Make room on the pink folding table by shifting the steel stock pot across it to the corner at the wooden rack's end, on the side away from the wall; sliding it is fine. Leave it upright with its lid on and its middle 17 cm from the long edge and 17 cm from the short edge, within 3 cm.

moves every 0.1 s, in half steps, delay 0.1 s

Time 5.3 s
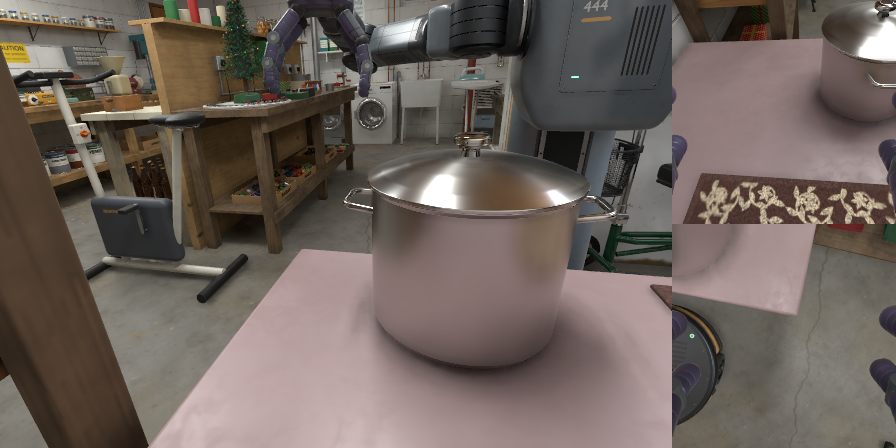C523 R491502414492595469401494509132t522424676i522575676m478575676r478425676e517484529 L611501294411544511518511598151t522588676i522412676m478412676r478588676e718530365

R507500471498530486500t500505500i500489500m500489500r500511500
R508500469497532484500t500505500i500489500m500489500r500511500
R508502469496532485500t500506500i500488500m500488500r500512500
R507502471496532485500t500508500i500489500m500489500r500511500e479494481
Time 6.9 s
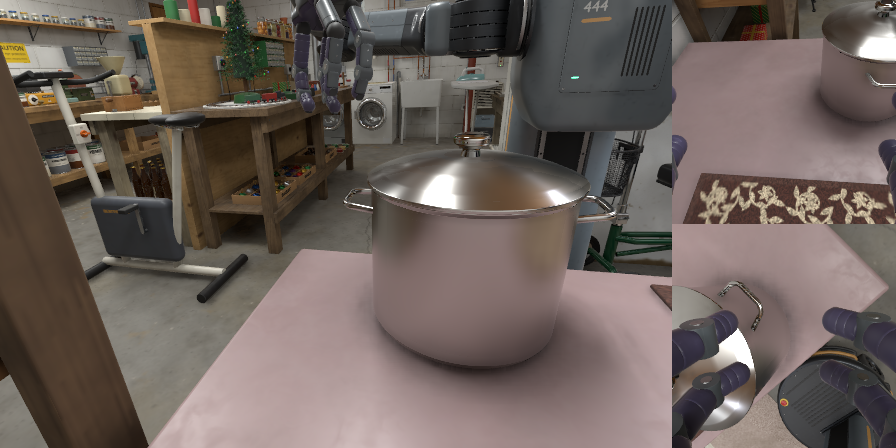C523 R498506388504594466460533586057t522461675i522536675m478536675r478464675e500477511 L611501294411544511518511598151t522588676i522412676m478412676r478588676e718530365

R507514474501532486500
R507514474500532484500i500502500m500502500r500498500
R507514474500532484500
R506514476500532484500
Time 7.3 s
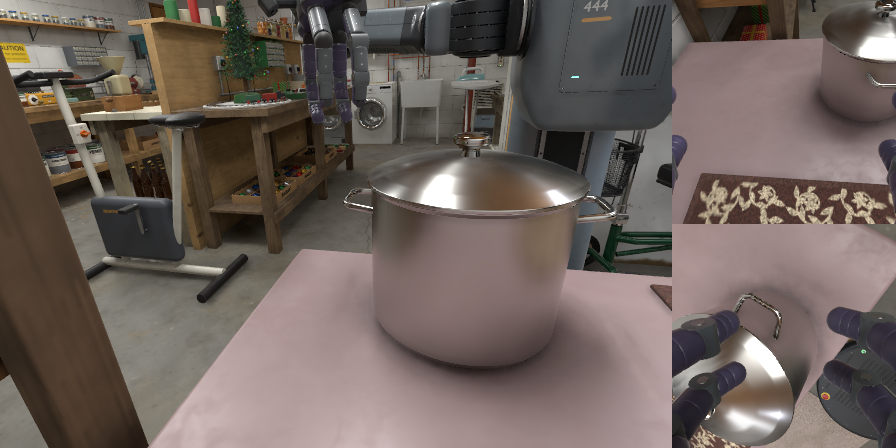C523 R499509383506594465483535592062t522459676i522541676m478541676r478459676e498476508 L611501294411544511518511598151t522588676i522412676m478412676r478588676e718530365

R508516478500532484500
R508520478501532483500
R507522481503530485500
R507522486501530486500
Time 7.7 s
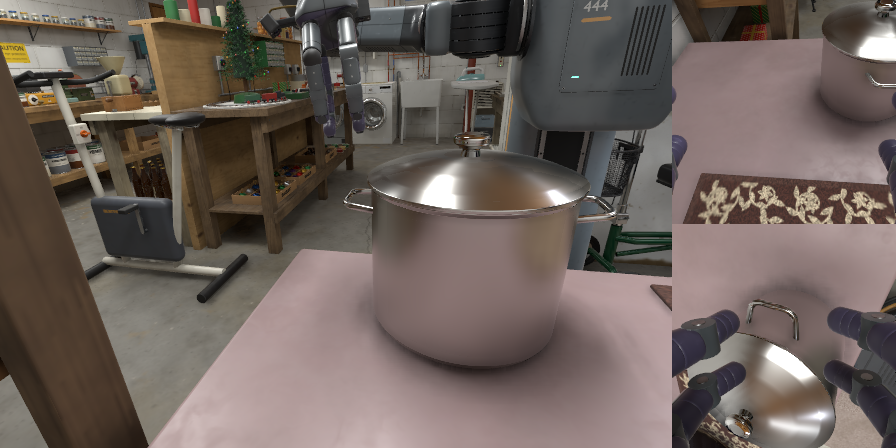C523 R501513377509593465513534593063t522459676i522541676m478541676r478459676e496475504 L611501294411544511518511598151t522588676i522412676m478412676r478588676e718530365

R506520492502526487500
R505516496501520489500
R503510497500512494500
hold
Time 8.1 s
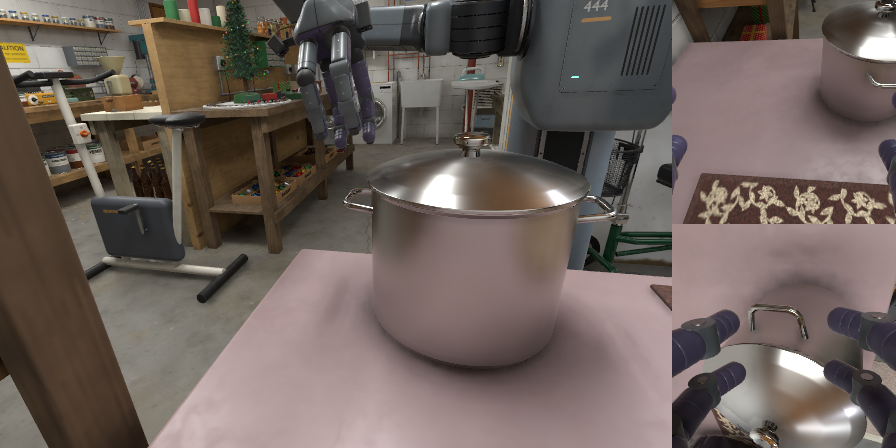C523 R502517376511593464530531590063t522459676i522541676m478541676r478459676e496474504 L611501294411544511518511598151t522588676i522412676m478412676r478588676e718530365

hold
R500500500
R496512501e500508500
R493524501
R494536500
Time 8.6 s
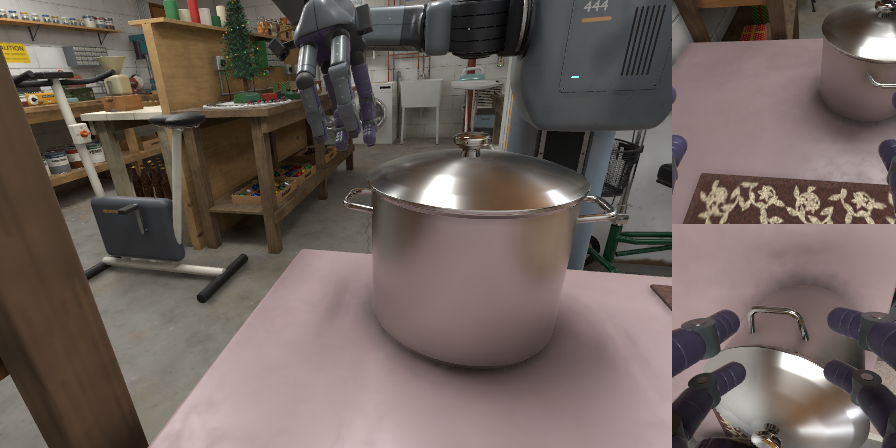C523 R501519376511593464530531590063t522459676i522541676m478541676r478459676e496475504 L611501294411544511518511598151t522588676i522412676m478412676r478588676e718530365

R499546498
R506548498
R509548498499498498500
R510548499
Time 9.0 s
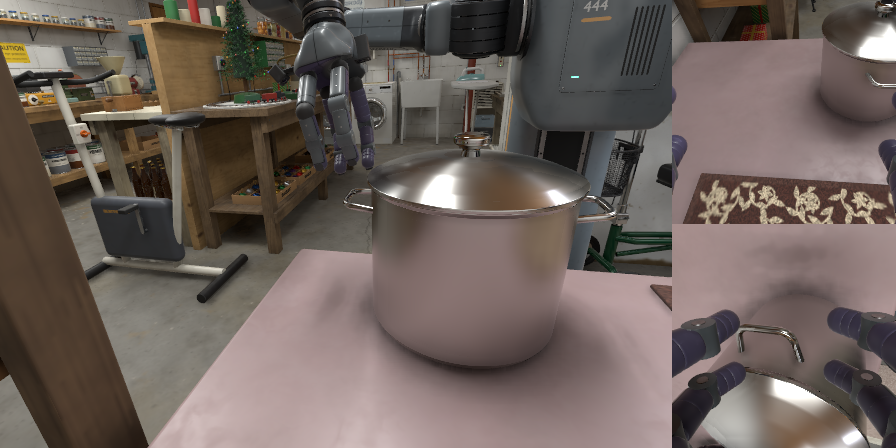C523 R502529376511593464530531590063t522459676i522541676m478541676r478459676e496474505 L611501294411544511518511598151t522588676i522412676m478412676r478588676e718530365

R509548498500500500500
R509546498
R512542498
R509532498
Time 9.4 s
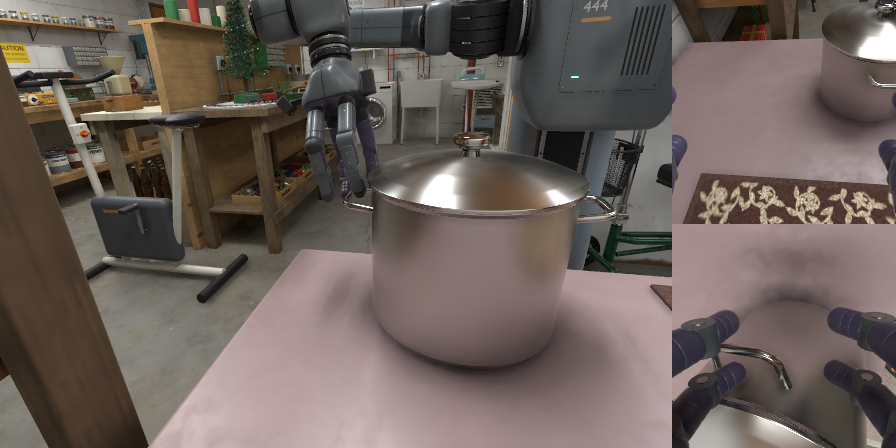C523 R503539375512593464530531590063t522459676i522541676m478541676r478459676e496474505 L611501294411544511518511598151t522588676i522412676m478412676r478588676e718530365

R504524499
R503512500
hold
hold
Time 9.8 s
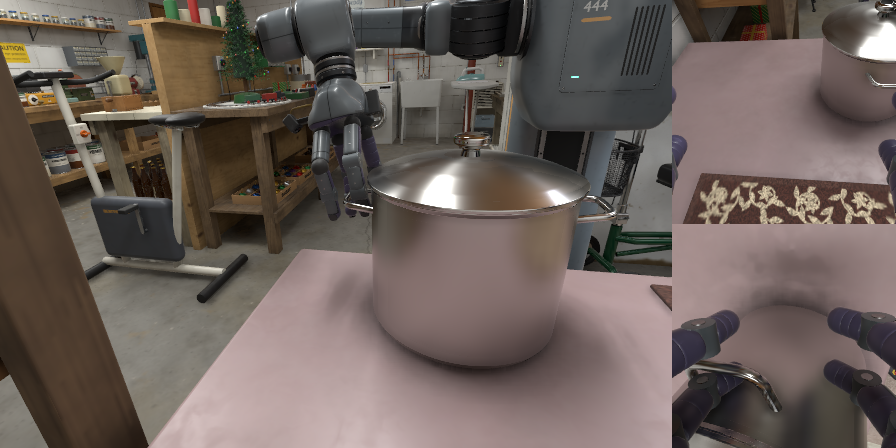C523 R505543375511593464530531590063t522459676i522541676m478541676r478459676e496473504 L611501294411544511518511598151t522588676i522412676m478412676r478588676e718530365

hold
R489500499498498501500e500510500
R475500498
R461500497498494501500
R446502495498492504500
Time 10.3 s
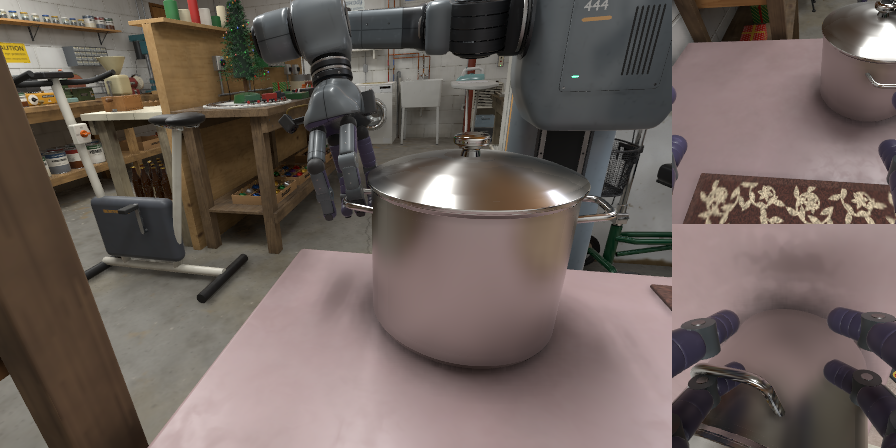C523 R501543375512593464528532591063t522459676i522541676m478541676r478460676e495475504 L611501294411544511518511598151t522588676i522412676m478412676r478588676e718529365

R427502494498490504500
R415502493497488505500
R411502494497490505500
R417502494497492505500
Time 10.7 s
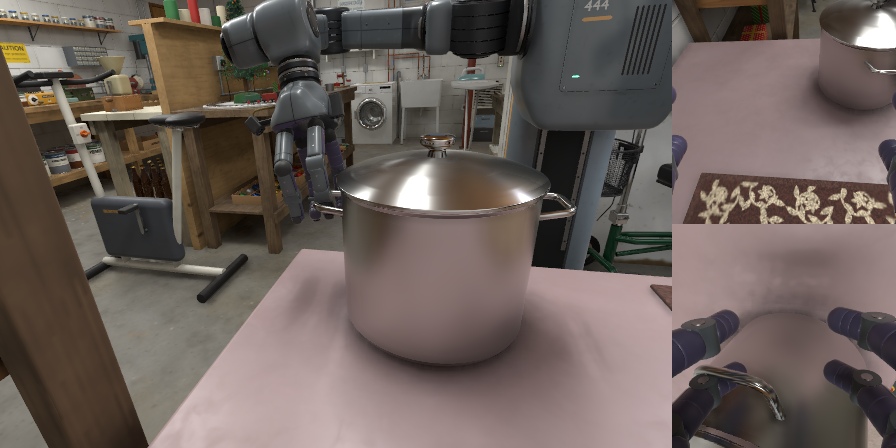C523 R489543373512592463519534592063t522459676i522541676m478541676r478460676e495475502 L611501294411544511518511598151t522588676i522412676m478412676r478588676e718529365

R428500495498494504500r500499500
R439500496498498504500
R455502496498500504500r500498500
R469500497
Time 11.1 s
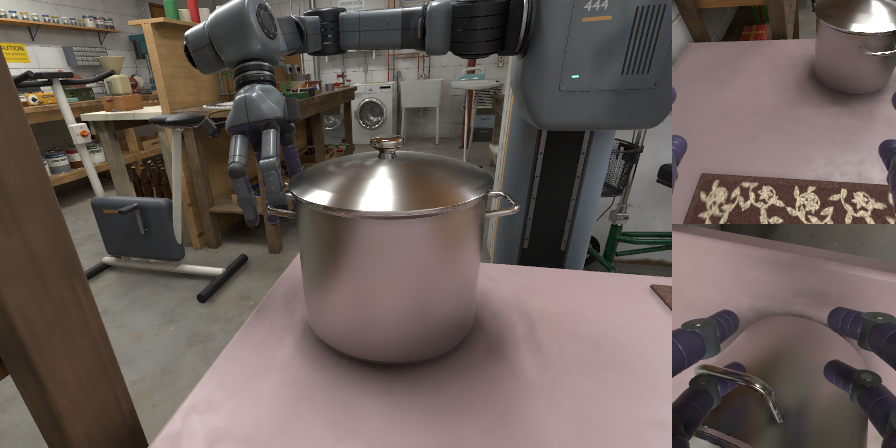C523 R473544372511592462512536592063t522459676i522541676m478541676r478460676e493475499 L611501294411544511518511598151t522588676i522412676m478412676r478588676e718529365

R482500500e499506498
R490500501500502500500e499510498
Re500504500
hold
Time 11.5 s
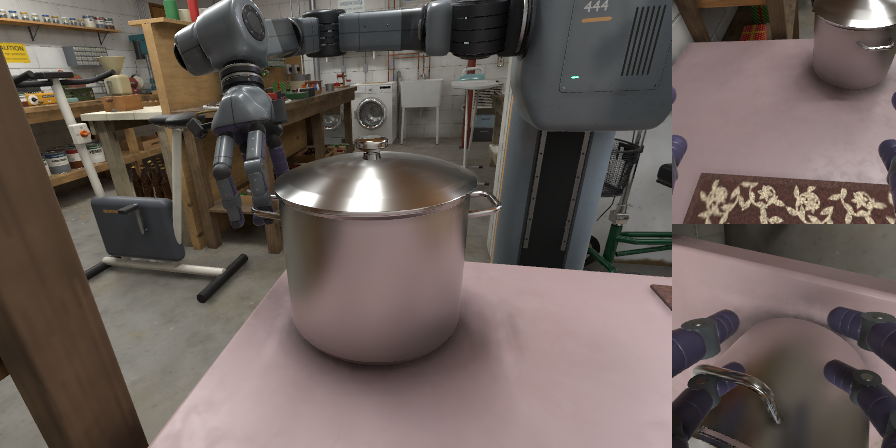C523 R470544371510592462511537592063t522459676i522541676m478541676r478459676e492476498 L611501294411544511518511598151t522588676i522412676m478412676r478588676e718529365

hold
R500490506
R501476510t500495500i500504500m500504500r500495500
R496458508t500487500i500513500m500513500r500485500
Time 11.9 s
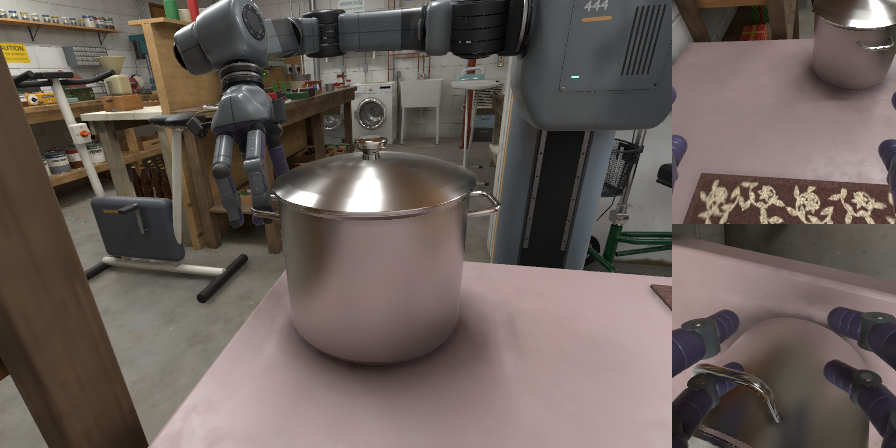C523 R470542372510592462511537592063t522459676i522541676m478541676r478458676e493476499 L611501294411544511518511598151t522588676i522412676m478412676r478588676e718529365

R492444506t500480500i500521500m500521500r500474499
R486434514t500477500i500525500m500526500r500470499
R478430527t500474500i500527499m500527499r500474499
R471432540t500473500i500527500m500527500r500478500
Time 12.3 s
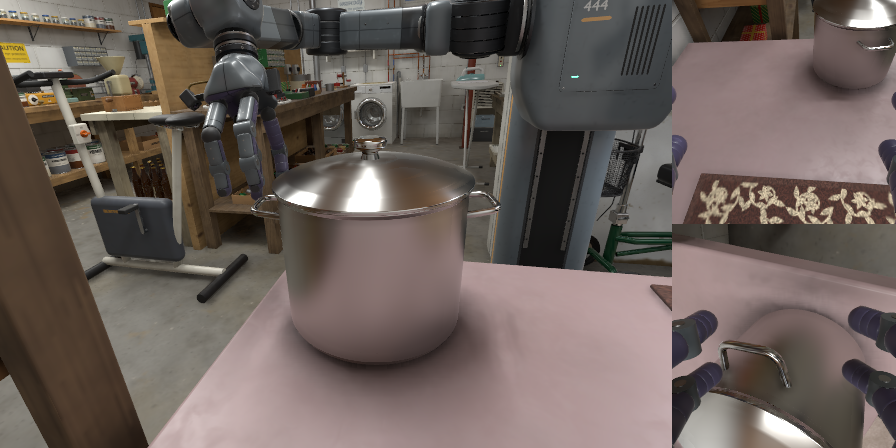C523 R468530375510592462512537592110t522435676i522564677m478565677r478430676e494475501 L611501294411544511518511598151t522588676i522412676m478412676r478588676e718529365

R469440550t500482500i500519499m500519499r500486500e513504525
R472450550
R473460546t500497500m500502500
R480472535t500499500i500501500
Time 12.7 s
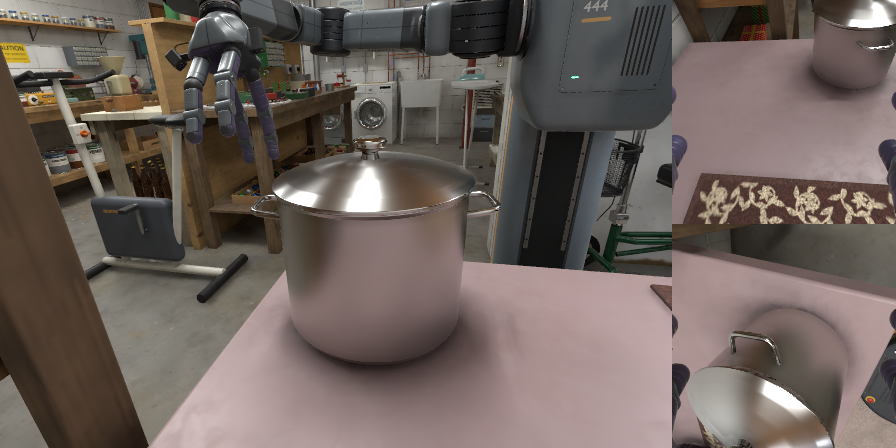C523 R461517385510592462512537592152t522413676i522587676m478587676r478412676e497475507 L611501294411544511518511598151t522588676i522412676m478412676r478588676e718530365

R485480526
R492490512
hold
R500500500
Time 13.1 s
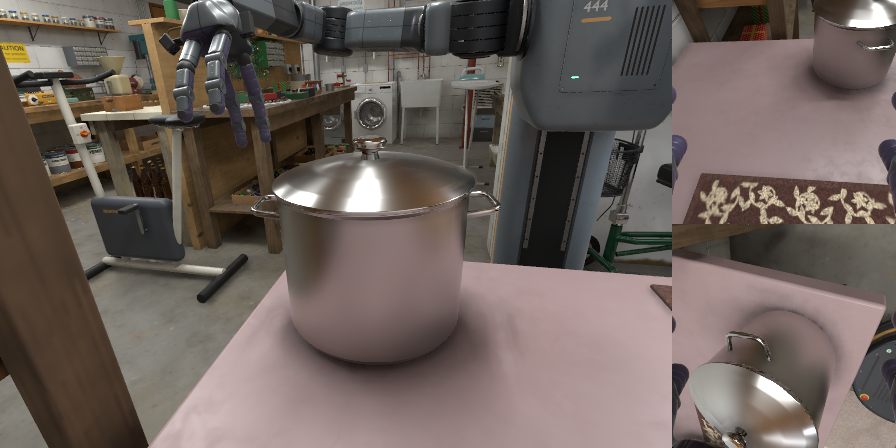C523 R458514390510592462512537592152t522412676i522588676m478588676r478412676e498475508 L611501294411544511518511598151t522588676i522412676m478412676r478588676e718530365

hold
hold
hold
hold
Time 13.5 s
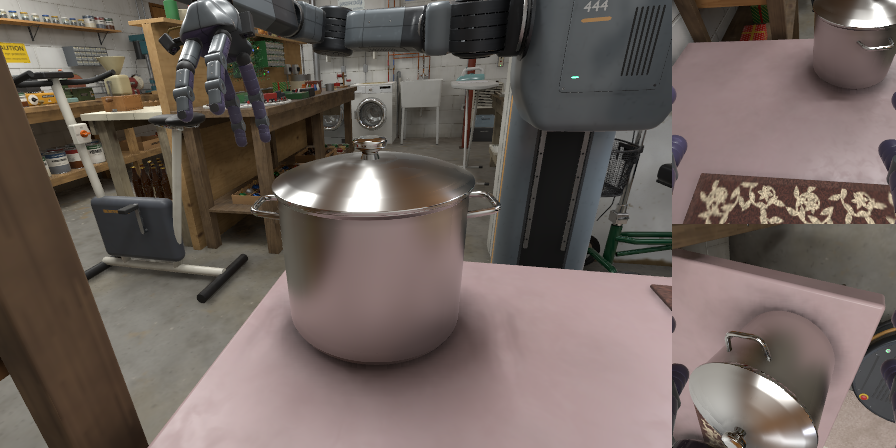C523 R458514390510592462512537592152t522412676i522588676m478588676r478412676e498475508 L611501294411544511518511598151t522588676i522412676m478412676r478588676e718530365

hold
hold
hold
hold
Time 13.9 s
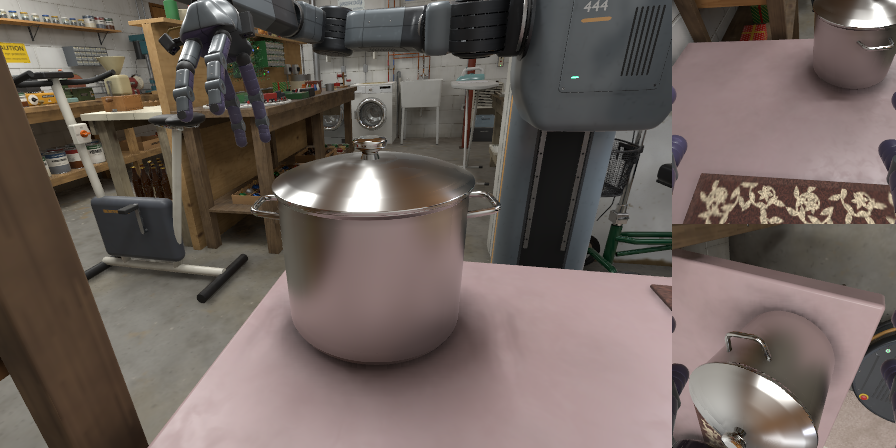C523 R458514390510592462512537592152t522412676i522588676m478588676r478412676e498475508 L611501294411544511518511598151t522588676i522412676m478412676r478588676e718530365

done
